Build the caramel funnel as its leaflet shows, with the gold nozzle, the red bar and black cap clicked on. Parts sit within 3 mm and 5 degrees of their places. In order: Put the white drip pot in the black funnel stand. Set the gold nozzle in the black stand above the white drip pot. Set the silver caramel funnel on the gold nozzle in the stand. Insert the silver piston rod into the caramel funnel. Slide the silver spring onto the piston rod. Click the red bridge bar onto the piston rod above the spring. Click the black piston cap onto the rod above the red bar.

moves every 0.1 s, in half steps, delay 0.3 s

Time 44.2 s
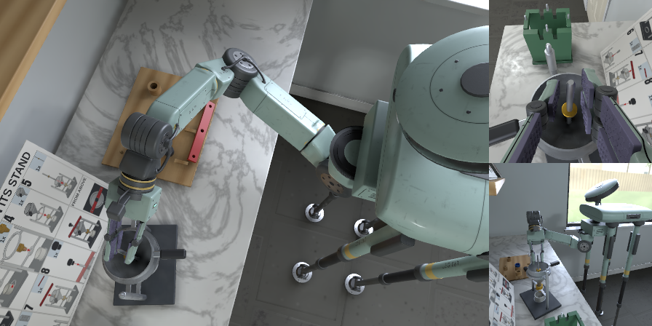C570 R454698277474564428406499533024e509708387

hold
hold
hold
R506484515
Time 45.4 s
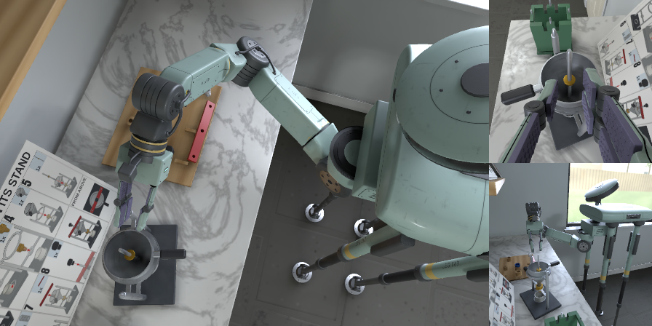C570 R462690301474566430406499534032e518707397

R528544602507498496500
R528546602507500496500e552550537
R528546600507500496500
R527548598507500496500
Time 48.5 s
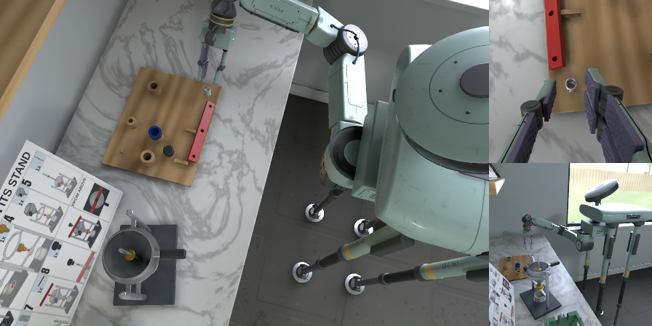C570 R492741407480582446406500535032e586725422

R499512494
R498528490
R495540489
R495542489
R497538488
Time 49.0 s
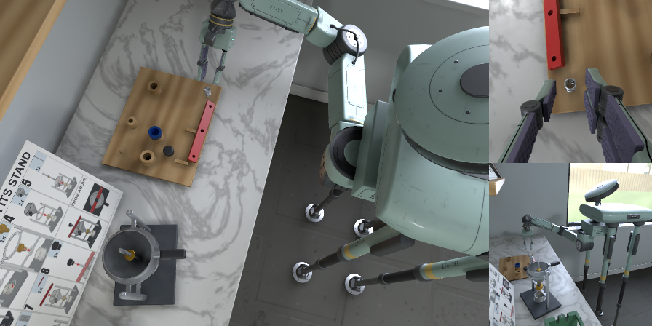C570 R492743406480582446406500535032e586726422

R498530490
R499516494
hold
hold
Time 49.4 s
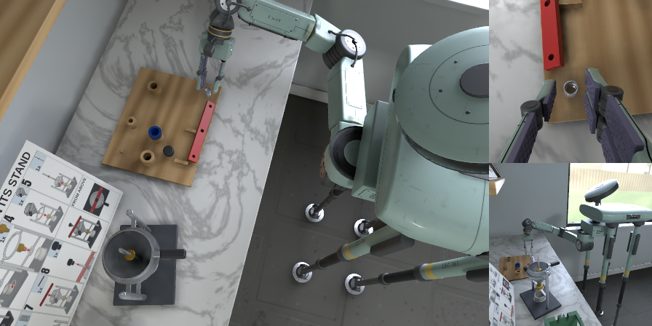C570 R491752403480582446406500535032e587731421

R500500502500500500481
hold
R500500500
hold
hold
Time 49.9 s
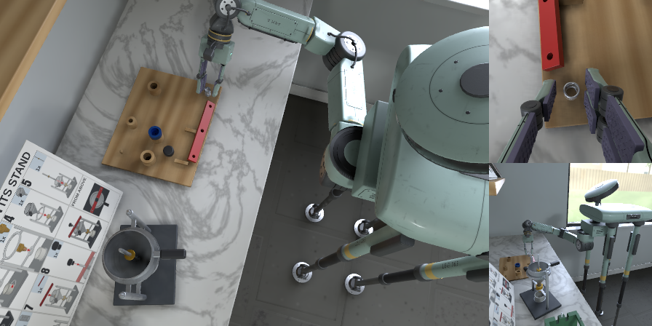C570 R491752403480582446406500535029e587731421

hold
hold
hold
R500478500
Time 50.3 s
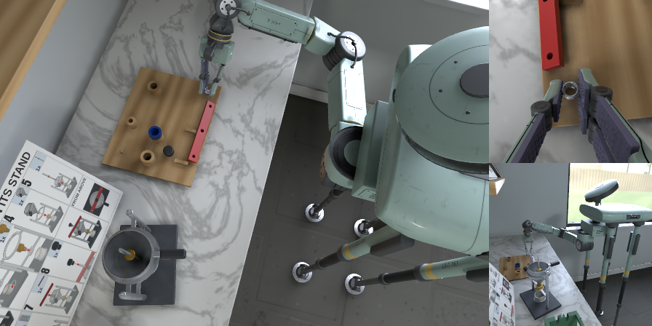C570 R491752403480582446406500535016e587731421

R500454498
R495432487
R491426469
R482430441
R476440417
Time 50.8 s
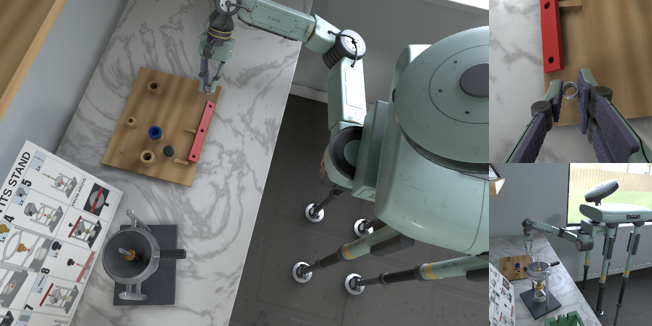C570 R490744402480582446406500535016e586727422

R473450404
R473454402e465462498
R470454400e458456496
R470454400e455460494
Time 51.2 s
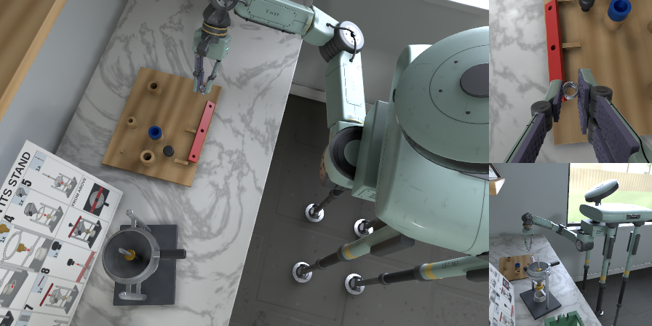C570 R487732389480582447406500535016e580719422

R473456402498498500500e451460491
R472456400
R472456400
R470454400
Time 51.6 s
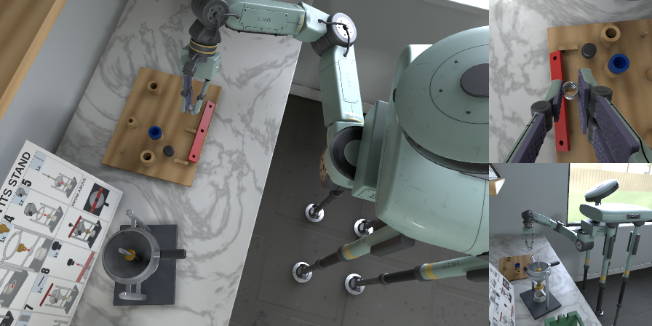C570 R481723368480582447406500535016e571710421

R471454402
R471454402
R472454400
R472454400
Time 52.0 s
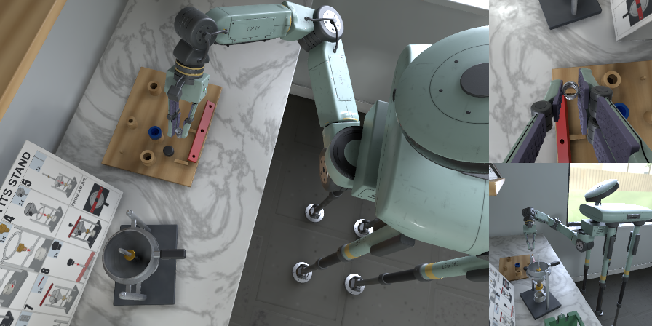C570 R475713348481582446406500534016e558700416

R472454400e430460455
R470454400e419478451
R470456400498498500500e410492447
R473456402e408496439
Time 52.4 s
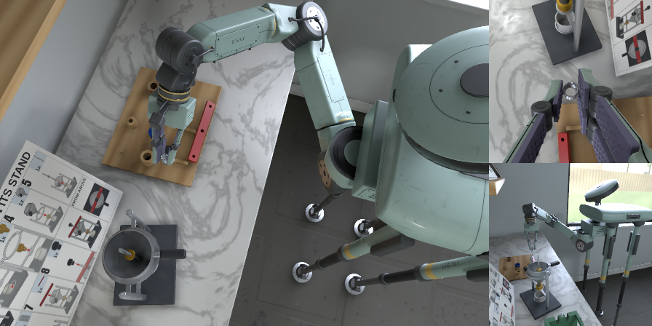C570 R469704327481582446406500534016e544690408

R472454400e410496431
R473456402500500502500e414496424
R473456404e419498416
R475458409e431494416
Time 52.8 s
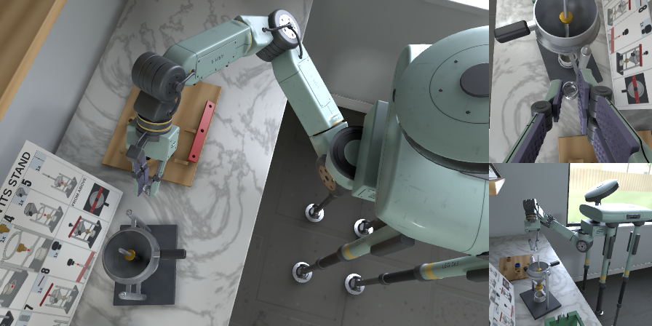C570 R462693303482582446406501533016e525688395

R478466425e453488429
R482474443e466490444
R489484462e474500461
R493490479e482506475
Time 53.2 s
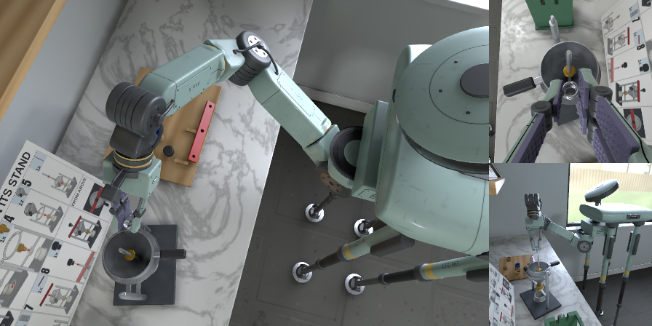C570 R457684284482582446405500533016e510686378

R496496491
hold
hold
hold
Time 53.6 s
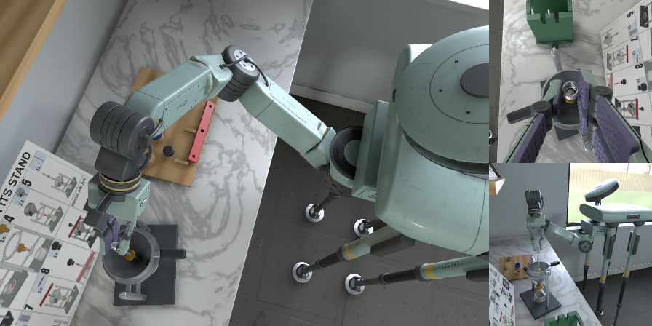C570 R455682279481582446406500533016e506686372

hold
R502512500
R502524500
R500538502
R500546502
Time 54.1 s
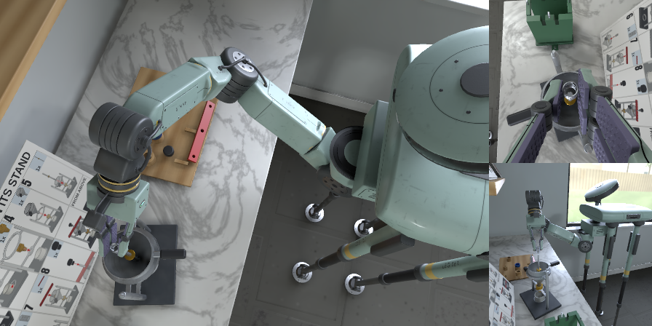C570 R455683278481582446406500533016e506687372

R500558500
R498568500
R499564502
R500548502
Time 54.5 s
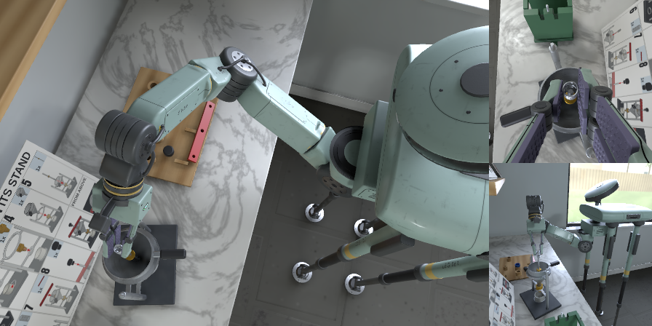C570 R455690279481582446406500533016e506692376

R500532502
R500518500
R500506498
R500502500500500500513
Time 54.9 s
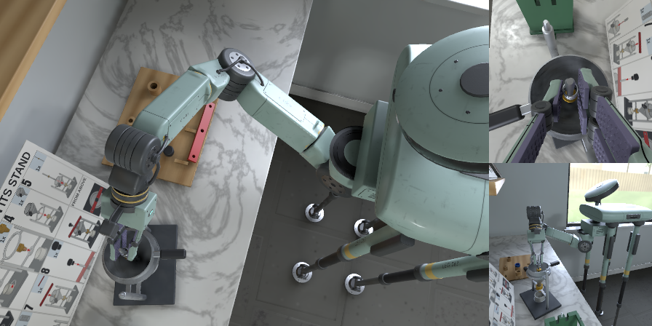C570 R455703279481582446406500533016e506698380

R500500500
hold
hold
hold
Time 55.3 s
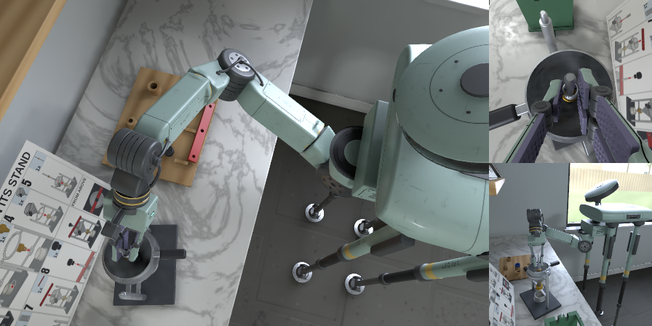C570 R455704279481582446406500533019e506699380

hold
R504480509
R507460521
R512442534
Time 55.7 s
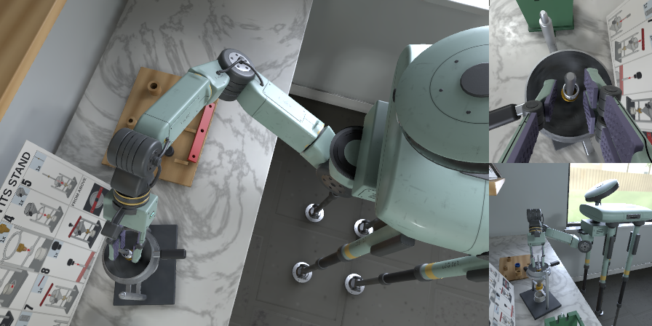C570 R455704279481582446406500533029e506699380

R515438548503500503509
R518454568511500512500
R522478585516500517500
R525506597516500517500
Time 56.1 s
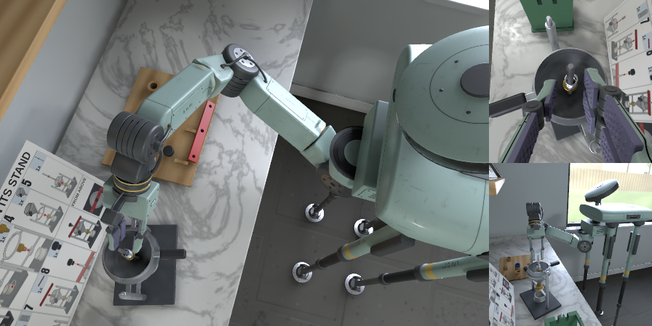C570 R458692287479582447406497533031e509694382

R528528600511500512500e551532568
R530544602508500506500e552554572
R531550597505500503500
R532552593504500501500
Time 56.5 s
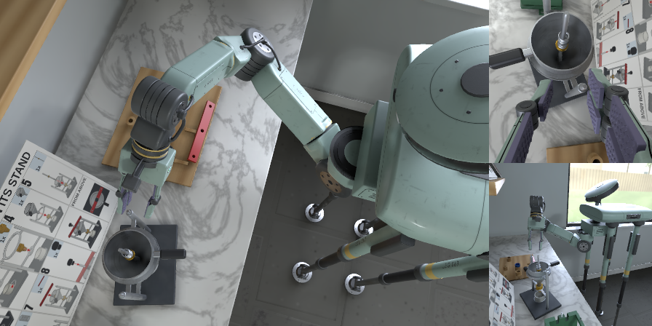C570 R462693305471584455407485532038e520695394

R532554593504500501500
R534556593505500503500
R536560592508500506500
R537560588512500507500
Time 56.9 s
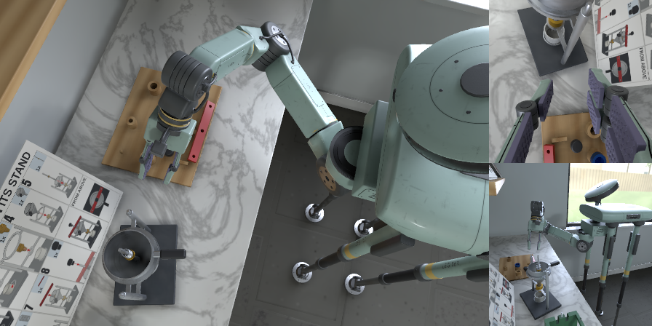C570 R470705327468585458407481532038e532708408

R541564585517500510500
R542566583519500512500
R542566581520500514500
R543570580522502515500
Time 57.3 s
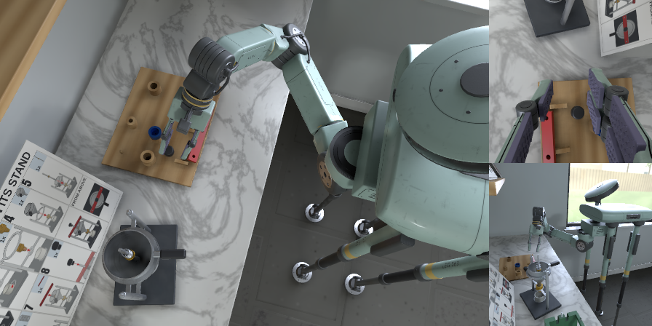C570 R477717344463585464409473530038e549721417

R545568576523502517500
R544566572523500517500
R540560565522500515500
R528546551517500512500
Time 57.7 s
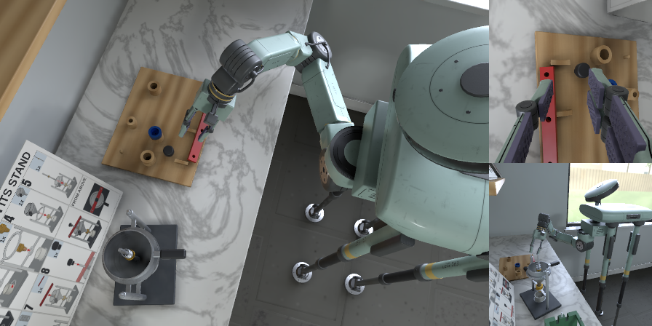C570 R486731360452585477413458526038e569736421

R521532536512500507500
R510516518507500503500
hold
hold
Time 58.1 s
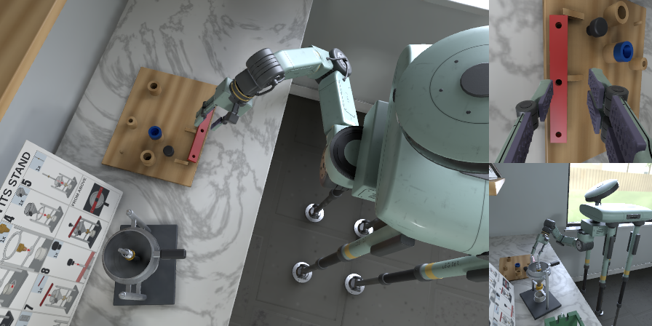C570 R493741371444582486418447520038e584750418

R500500500
hold
hold
R498500500499502496500
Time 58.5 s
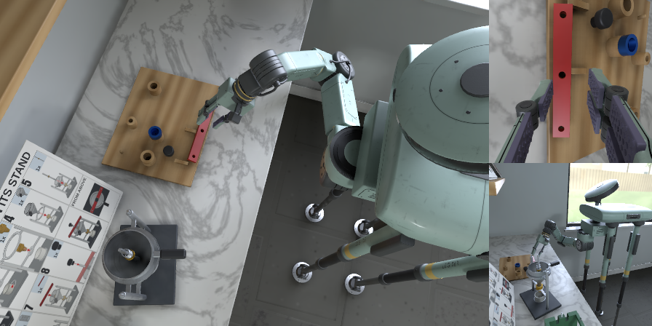C570 R493742372444582488418447519038e585750418

R496502501498502490500
R492504500496500482500
R487506499495500477500
R485506497494502473500
R487504499493502471500
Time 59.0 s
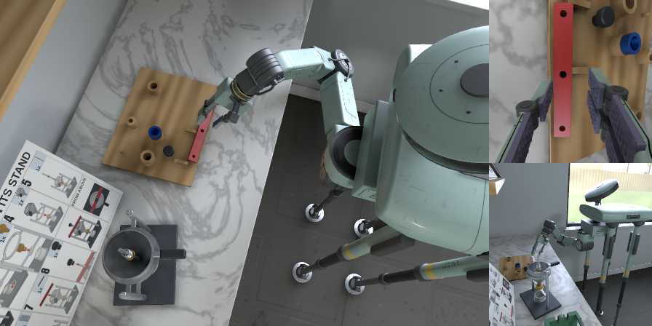C570 R492742372449585487414453521038e582747419

R487506499494502475500
R489508498495502481500
R493520497497502486500
R493536496
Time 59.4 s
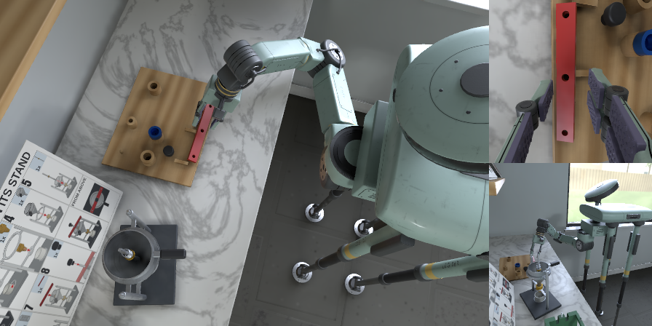C570 R490743372467593483407471524038e573738421

R493544496
R493544497
R496532499500500500476
R498514499
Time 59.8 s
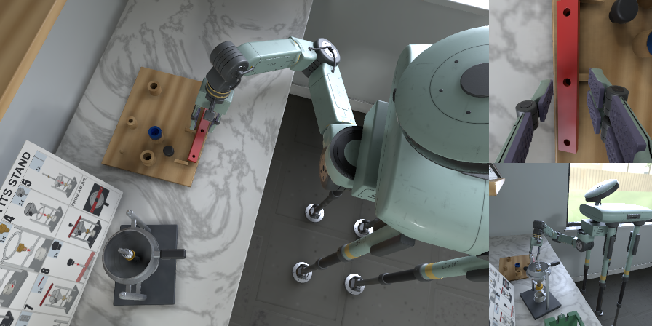C570 R488751371472594482406477525038e571740420

hold
hold
hold
hold
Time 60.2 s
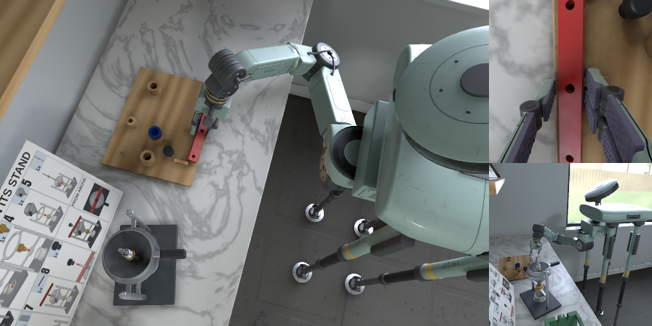C570 R487754371473594482406477525027e572743420

hold
hold
hold
hold
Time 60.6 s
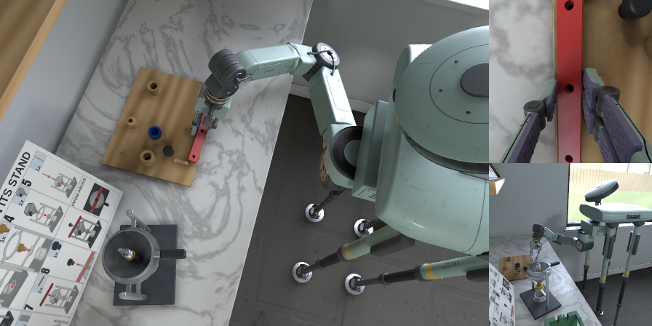C570 R487754371473594482406477525027e572743420

R500480500e499468504
R498464499500500498500e502438510
R494466493498500492500e494430510
R489480488497500486500e476440504
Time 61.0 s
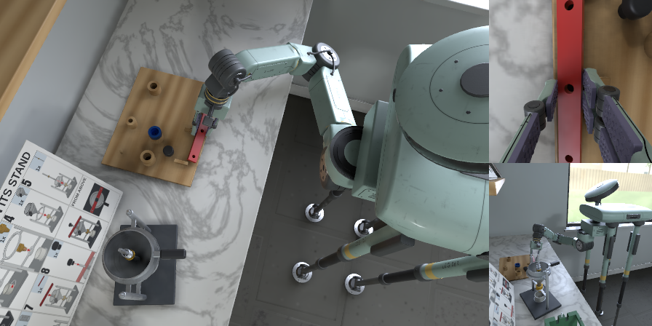C570 R487751371473595482406478525027e572741420

R481492482495500479500e456438498
R476496477493500471500
R471500472492500467500e436430488
R471502474491500469500e439436484
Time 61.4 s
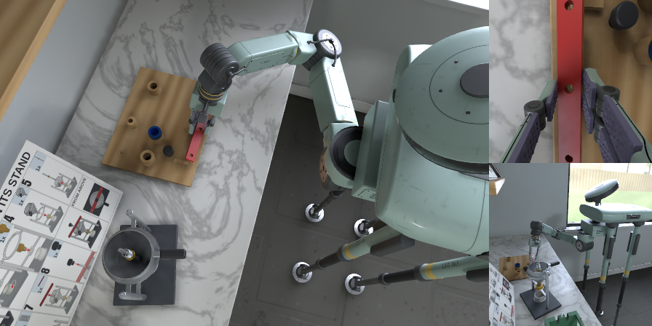C570 R484748368485597479404490525027e567727421

R476502477492500473500e446444482
R481506482493500479500e457462483
R487516489497500486500e471480488
R495524495498500492500e485502495
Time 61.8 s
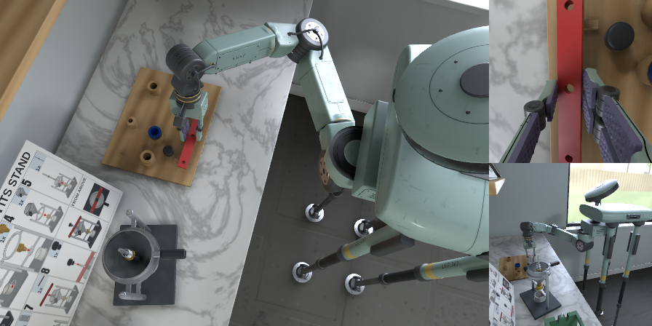C570 R479748363504596474404511525027e554714418

R498522499e494510499
R500512500500500500514e502506501
R500504500
hold
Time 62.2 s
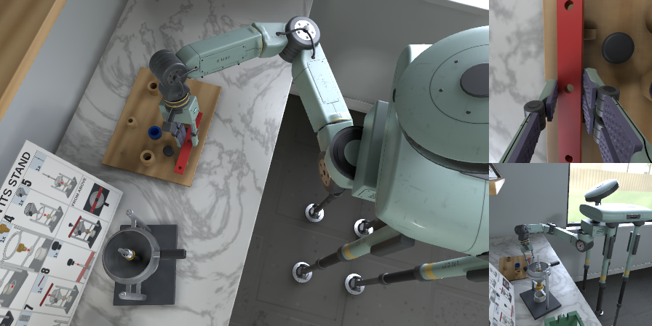C570 R478752362511595472405519525027e550713417

hold
hold
hold
R502498500495500505500
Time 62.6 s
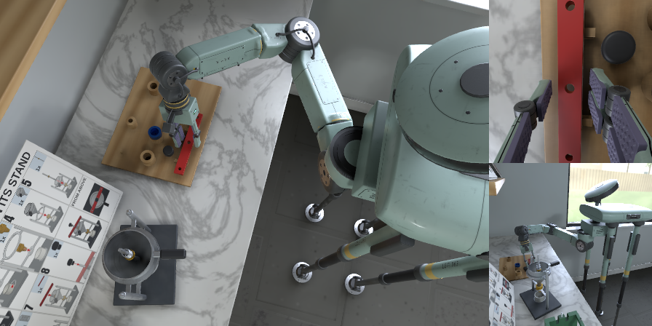C570 R477752362511595472405518525041e550713417

R502496500492502510500
R502496501488502517500
R502498501485502522497
R503504503483502523500
R502506501483502523500
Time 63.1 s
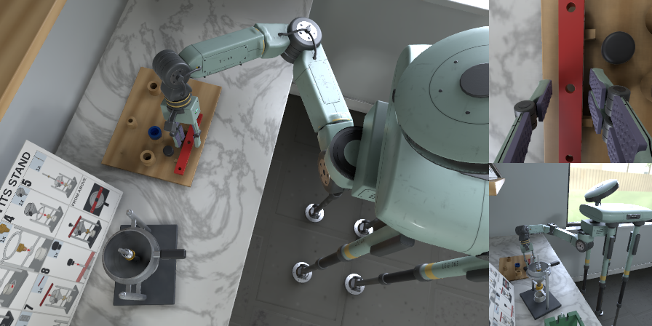C570 R478752361504594467404513525041e555716419

R502506501486502518500
R502506501491502512500
R500504500
hold
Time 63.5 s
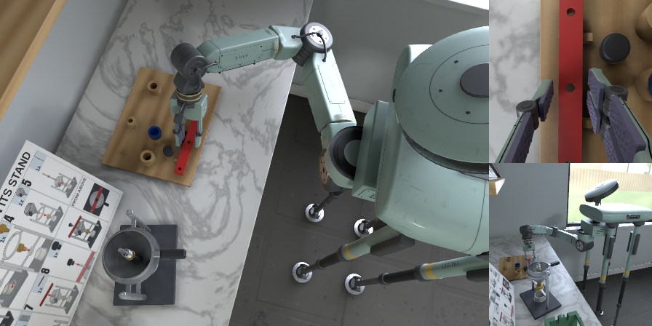C570 R478753362490590458403502525038e565726421

hold
R500500500500500500476
hold
hold
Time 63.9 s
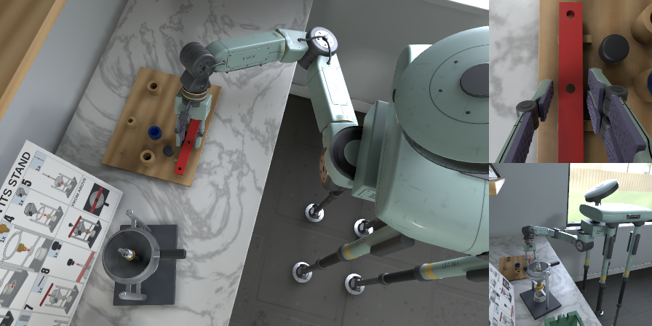C570 R478753362487588455403499526038e566727421

hold
hold
hold
hold
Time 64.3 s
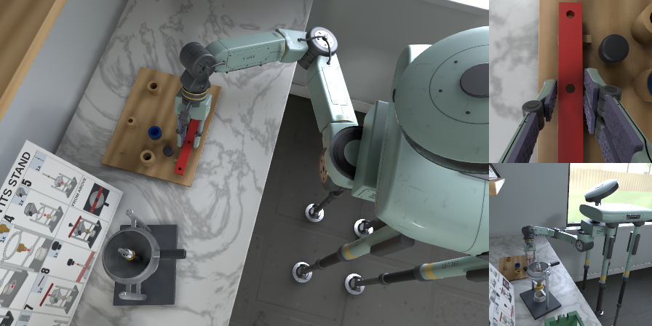C570 R478753362487588455403499526026e566728421

hold
hold
hold
R500480500
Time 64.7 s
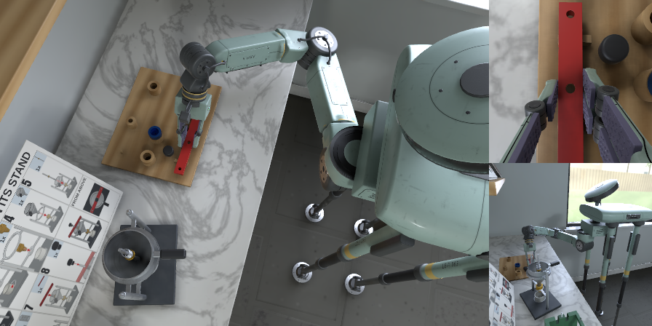C570 R478753362487588455403499526025e566728421

R500456500
R500432492500498500500
R500416482500496500500
R500408463500494500500
